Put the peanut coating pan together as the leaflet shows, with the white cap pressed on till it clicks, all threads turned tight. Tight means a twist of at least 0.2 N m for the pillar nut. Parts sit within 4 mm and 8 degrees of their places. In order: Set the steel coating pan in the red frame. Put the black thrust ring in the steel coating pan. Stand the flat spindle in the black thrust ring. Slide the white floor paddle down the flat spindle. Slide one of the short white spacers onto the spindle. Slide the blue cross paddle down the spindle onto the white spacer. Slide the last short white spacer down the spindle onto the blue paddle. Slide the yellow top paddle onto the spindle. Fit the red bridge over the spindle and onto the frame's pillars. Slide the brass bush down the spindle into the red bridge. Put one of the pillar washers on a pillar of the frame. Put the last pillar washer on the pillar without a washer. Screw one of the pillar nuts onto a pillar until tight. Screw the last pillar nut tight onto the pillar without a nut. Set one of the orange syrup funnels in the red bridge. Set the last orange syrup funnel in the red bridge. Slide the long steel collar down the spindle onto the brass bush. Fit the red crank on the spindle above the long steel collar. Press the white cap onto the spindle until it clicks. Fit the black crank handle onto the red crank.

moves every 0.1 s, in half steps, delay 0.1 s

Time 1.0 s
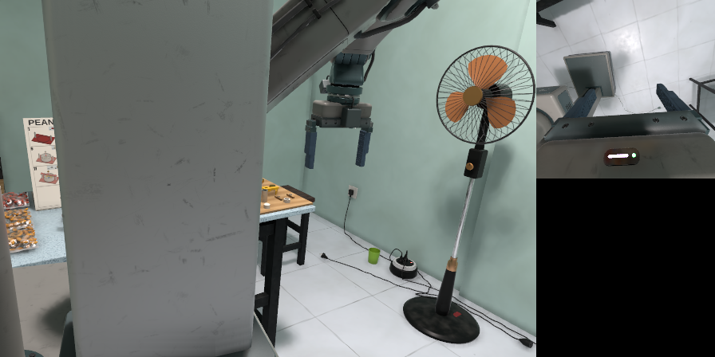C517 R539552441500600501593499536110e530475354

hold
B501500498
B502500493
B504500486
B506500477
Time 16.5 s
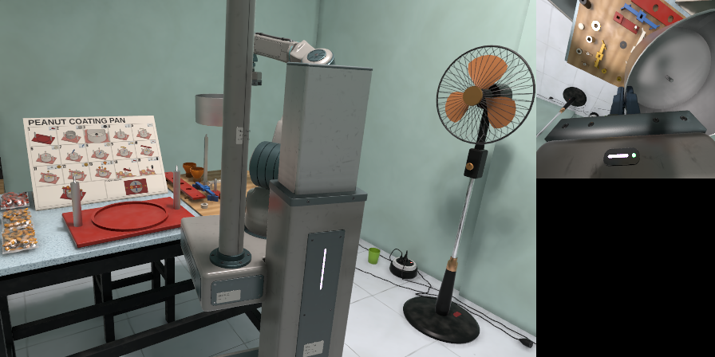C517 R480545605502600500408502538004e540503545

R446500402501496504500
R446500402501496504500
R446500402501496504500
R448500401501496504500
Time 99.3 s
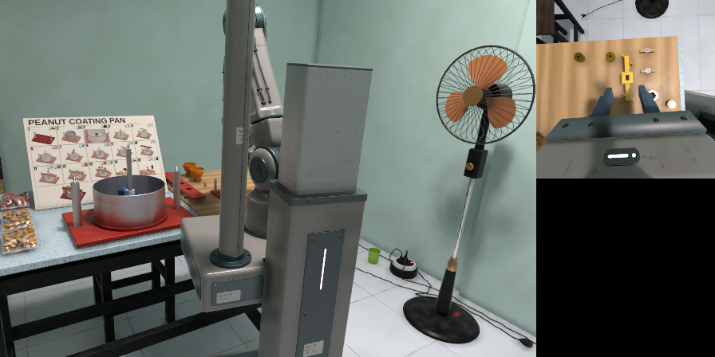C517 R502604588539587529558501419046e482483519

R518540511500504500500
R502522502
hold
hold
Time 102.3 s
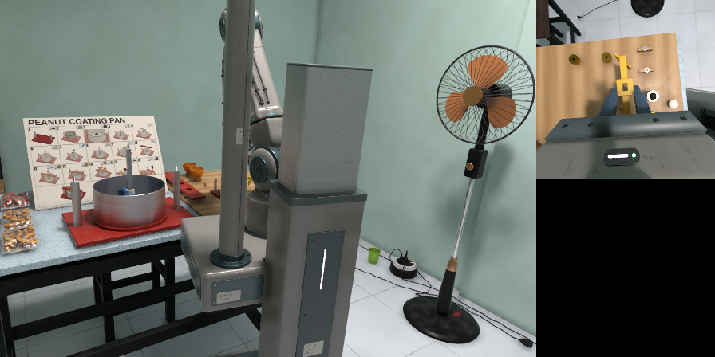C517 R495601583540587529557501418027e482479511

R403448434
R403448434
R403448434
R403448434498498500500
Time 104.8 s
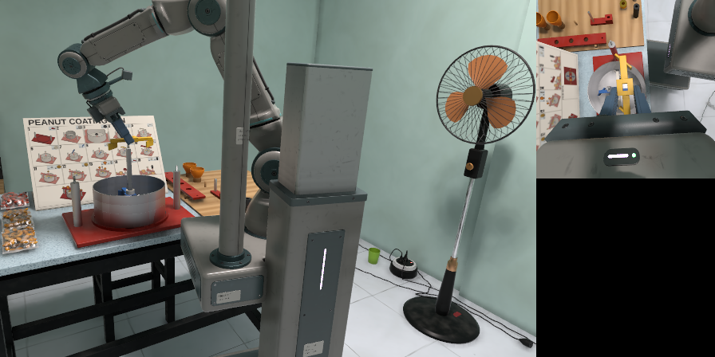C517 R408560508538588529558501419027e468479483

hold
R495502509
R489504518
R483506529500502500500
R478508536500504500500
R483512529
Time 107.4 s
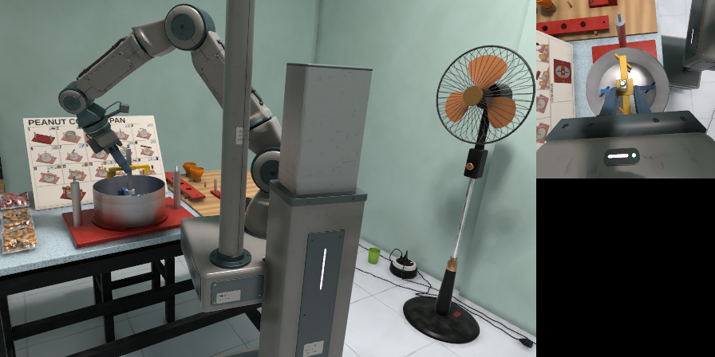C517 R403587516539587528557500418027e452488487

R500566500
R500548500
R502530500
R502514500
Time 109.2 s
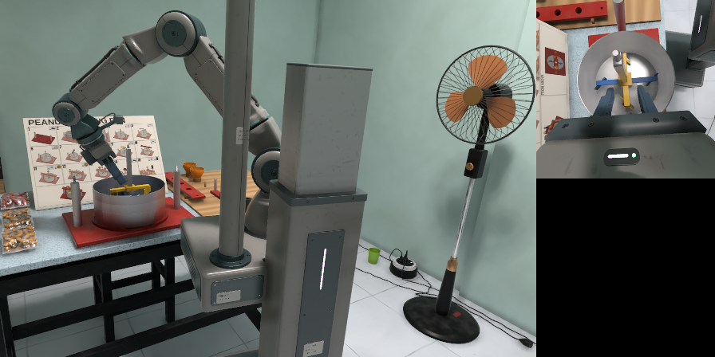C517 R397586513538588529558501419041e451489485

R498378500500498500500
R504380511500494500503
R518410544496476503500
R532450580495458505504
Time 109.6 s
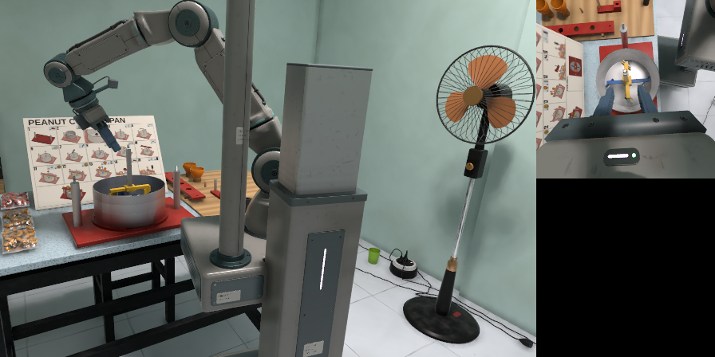C517 R397561514536588530562501421044e461482485

R540502601493448505500
R540542603491444506504
R540564601491442506500
R540566601491442506503
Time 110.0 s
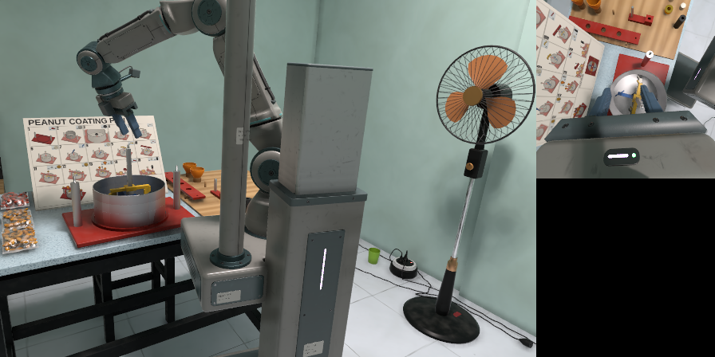C517 R406565538518591536590500455053e473477490

R540566599490442504500
R540566599490444504504
R542564598488444502500
R544564598488444502504
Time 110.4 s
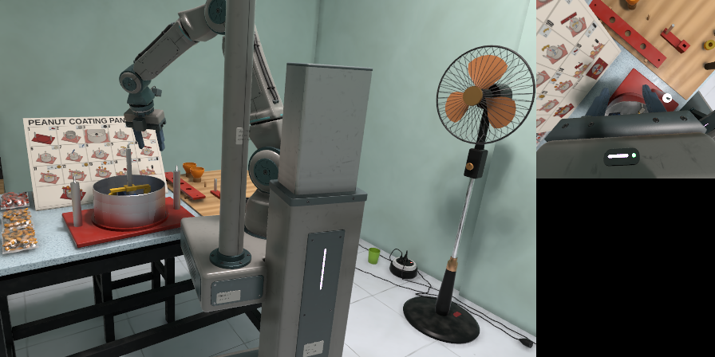C517 R414577556503594535600500491060e477477500

R544566598490442500500
R543566596489442498503
R541568594489444498500
R540572586491448497500
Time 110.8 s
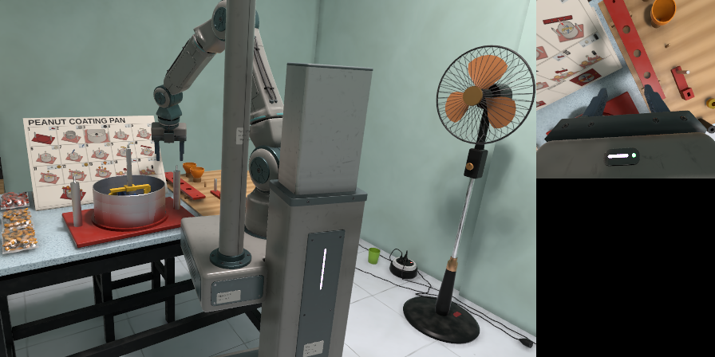C517 R423591578492596526595499532067e479483518

R532578565493460497500
R522582543496474499500
R510570523498486498500
R503548508e495526531
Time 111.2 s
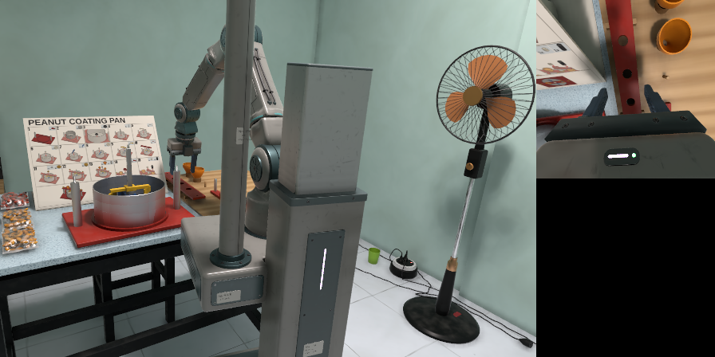C517 R429609591488598519583500556067e480493534

R500522500e498512514
Re500502502
hold
R500500500
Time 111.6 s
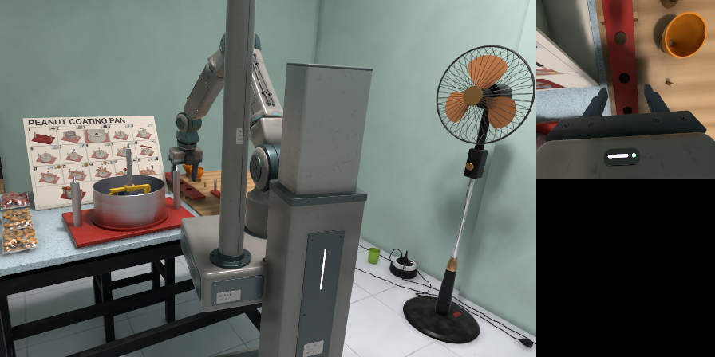C517 R429613591488598519583499557067e480494536

R500502500
R500512498
R500522498
R500528500
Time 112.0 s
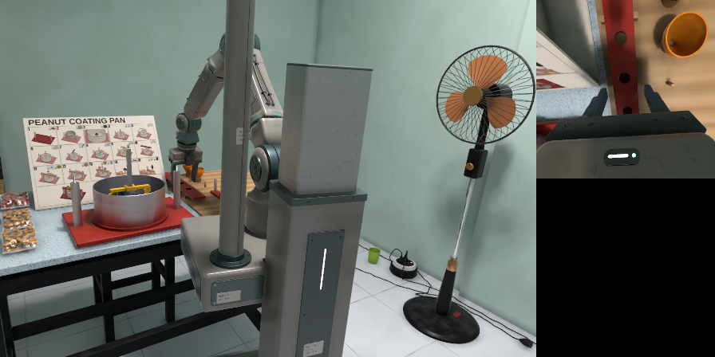C517 R429615591488598519583499556067e479495536

R500526500
hold
R500504500
hold
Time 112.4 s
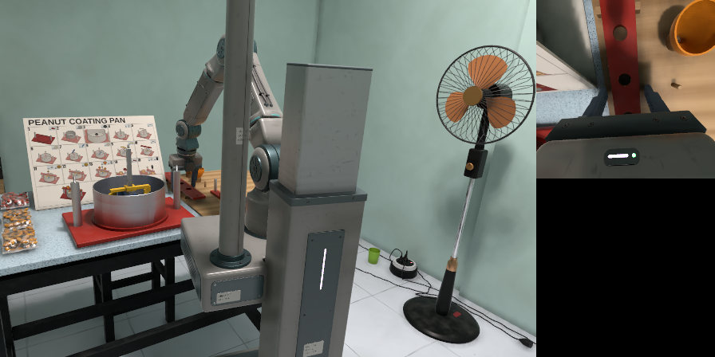C517 R429619591488598519583499556067e478497538

R500500500500500500460
R500500500500500500460
R500500500500500500460
R500500500500500500490
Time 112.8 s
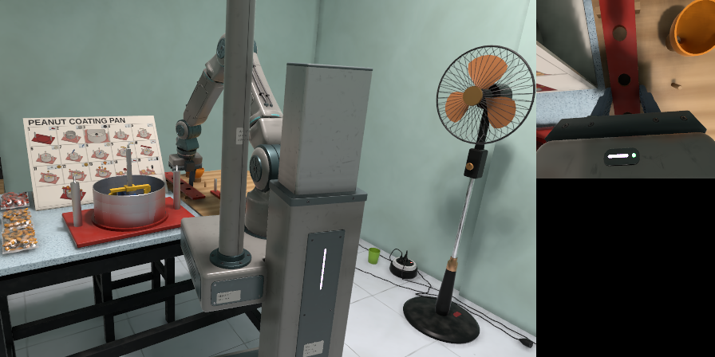C517 R429619591488598519583499556048e478497538

R500500500500500500490
R500500500500500500490
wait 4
R500484500
R500464500
R500436500
R500412500
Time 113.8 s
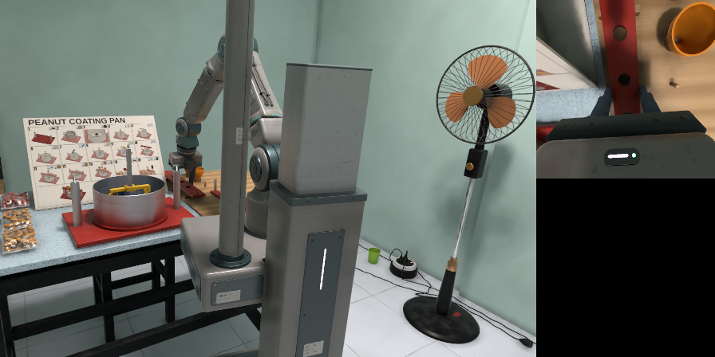C517 R429614591488598518583499556048e480494535

R500392500
R500380500
R500378500
R500376502
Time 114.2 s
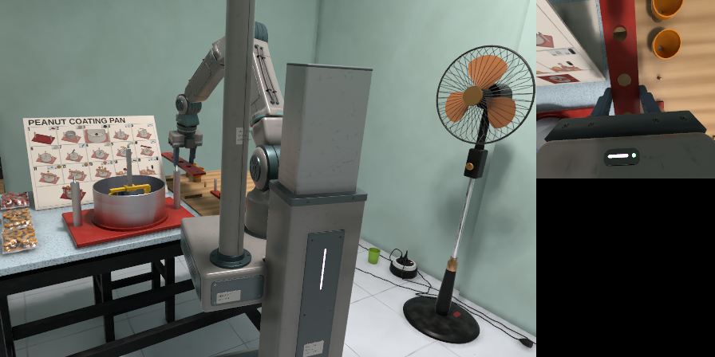C517 R429588591488598518583499556048e487485525

R500378500
R500378498
R496378490500494502500
R492382479500484502500
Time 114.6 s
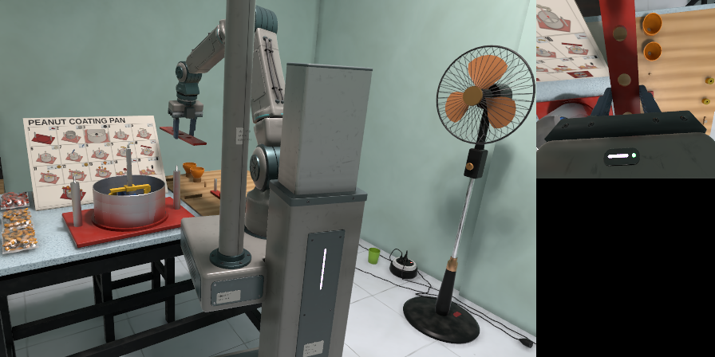C517 R429562590488598518582500558048e492479516

R483400452502468500500
R475424427502452500500
R472458411500442500500
R471484406500438500500
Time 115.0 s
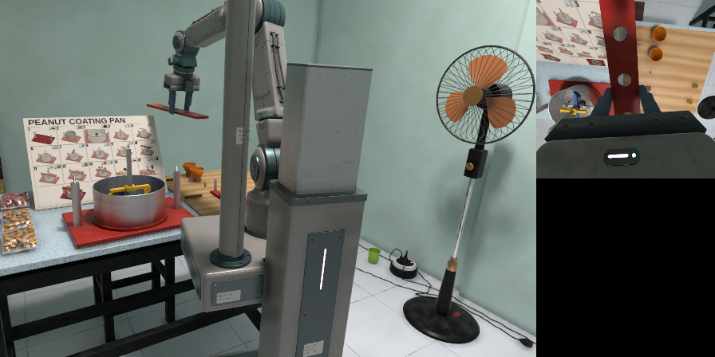C517 R425546578484597515564499577048e496474506

R471500402500436500500
R470506400500436500500
R472506401500436500500
R471506404498436500500
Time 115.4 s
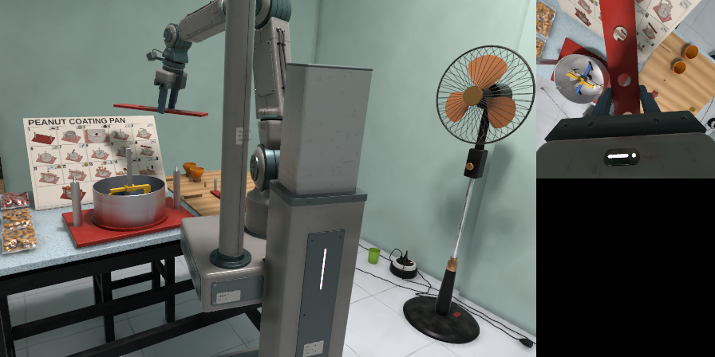C517 R418546554479598505514498599048e498472498

R471506402498436500500
R472506401500436500500
R474508401500436500500
R475514405500438500500
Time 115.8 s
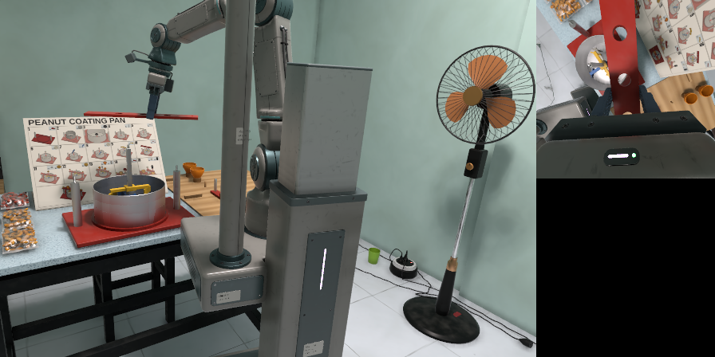C517 R412548533480598495466498594048e498471493

R481538424498452500500
R485558448498466502500
R494556475498482502500
R498540490500494500500
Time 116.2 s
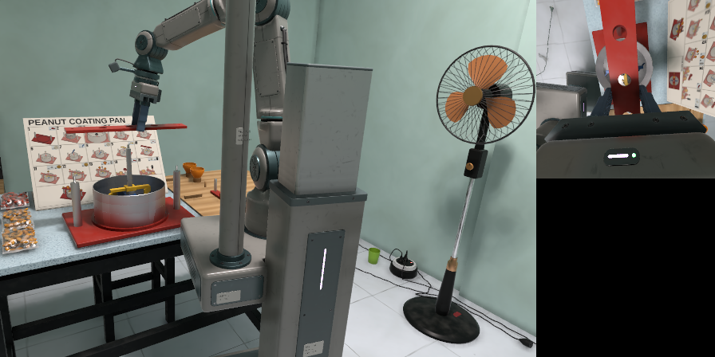C517 R409558521482598490442498582048e496471495

R502520498
hold
R500498502
hold
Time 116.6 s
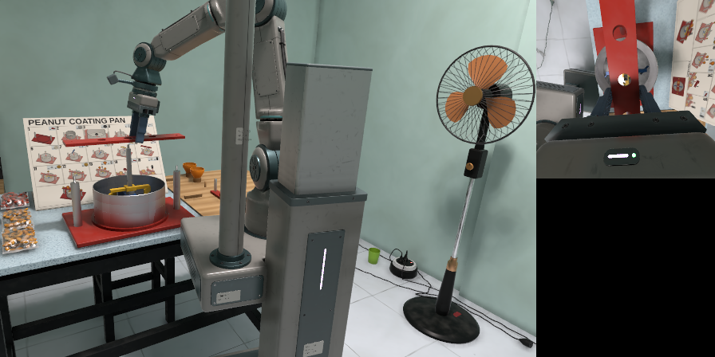C517 R409562520483598490442498581048e495472496

hold
hold
hold
R500510500
R500524500
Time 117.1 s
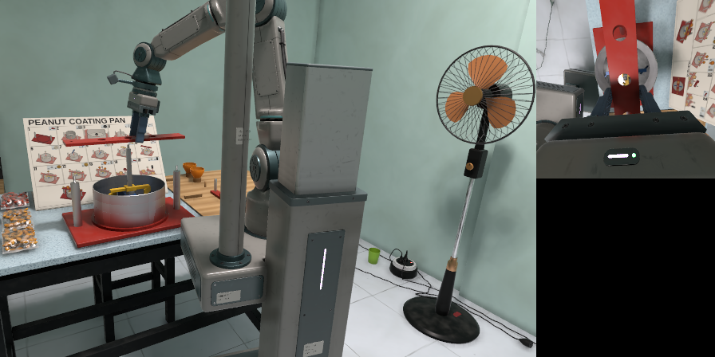C517 R409562521483598490442498581048e495472496

R500542500
R500554500
R500560500
R502558500e486512535
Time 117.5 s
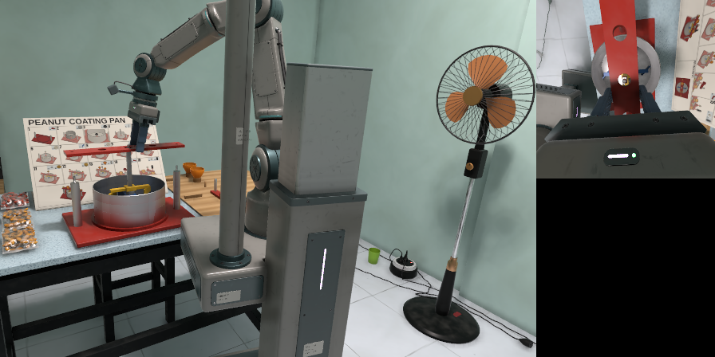C517 R409572521483598490442498581048e492474502

R502544500
R500530500
R500520498
R500514500
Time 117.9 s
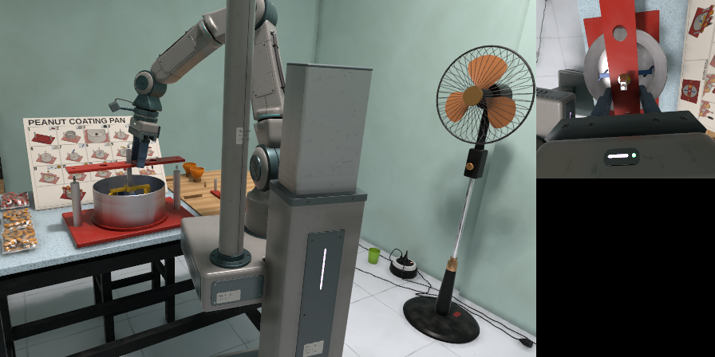C517 R408582520483598490442498581048e489476507

R502512502
R500512500
R500514500
R500518500
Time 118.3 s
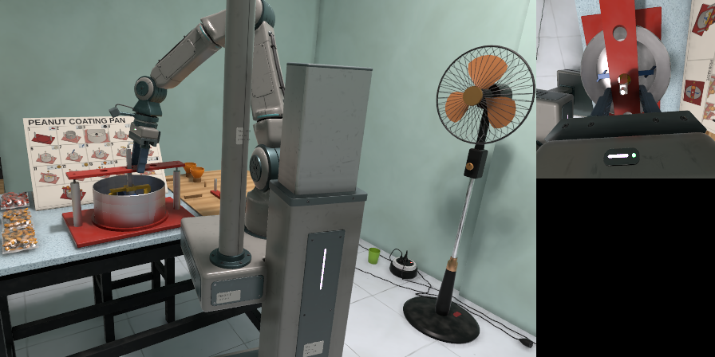C517 R408585521483598490442498581048e488476508

R502518500
R500514500
R500506500
hold
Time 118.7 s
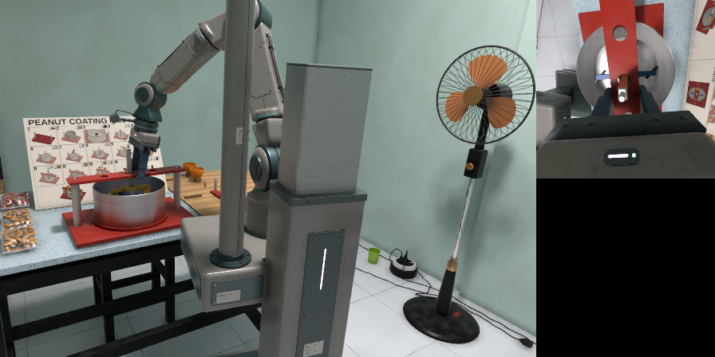C517 R408588521482598490442498581048e487477510

hold
hold
R500502500500500500513
hold
hold
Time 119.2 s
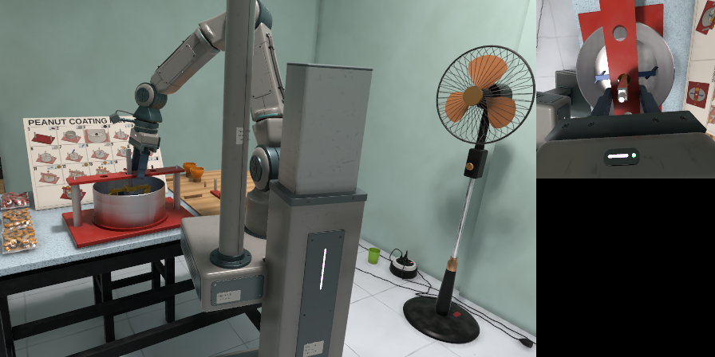C517 R408588521482598489442498581061e487477510

hold
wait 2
R505486503
R509464506
R514434508
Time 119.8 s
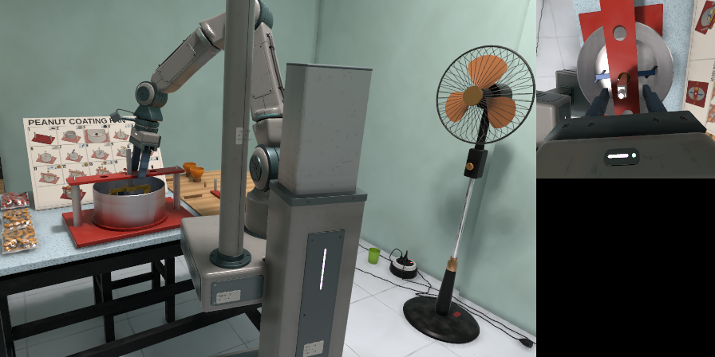C517 R410583522482598489442498581061e489476508

R518416509
R542432521500506500500
R569466537500514500497
R593506547498518500500
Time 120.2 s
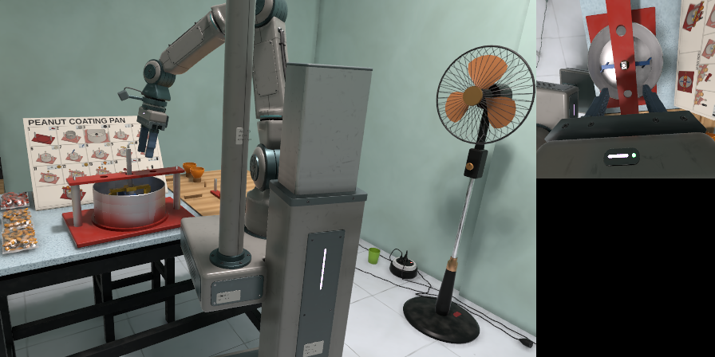C517 R418571526481598491446498584058e498471496

R602532551498518500500
R607544554498518500500
R607546554498520502500
R607546554500520502500
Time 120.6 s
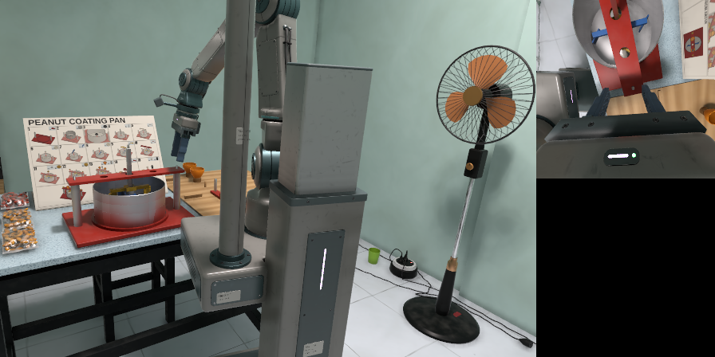C517 R441580538479597492458498591058e503470492

R607546554500520500497
R607544554500520500500
R607544554500520502500
R605544555500518502500
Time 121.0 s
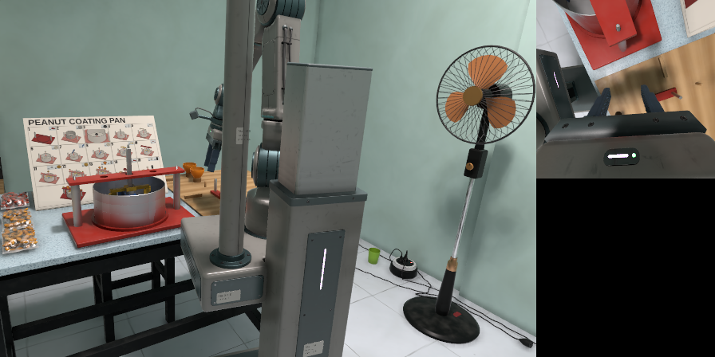C517 R464589550476597495472498596055e507471497

R605546555500518500500
R605548553500520500500
R600552549500518502497
R578566539500514502500
